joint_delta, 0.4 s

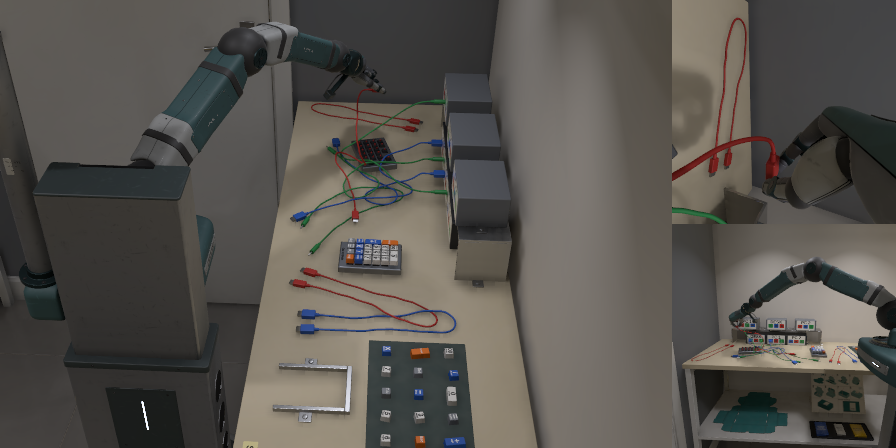R joints 31 56 63 4 -62, 746 -431 168, 18 -72 -67, 97 24 -1, 4, tips 16 32 125, 16 57 125, 7 45 63. Torso joints 665. Base. Camera -1203 -419 1184, 80 4 -60, 5 -100 0

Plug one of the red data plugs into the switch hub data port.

R524647362488500496t504522492i504480491m500500501 B500500500
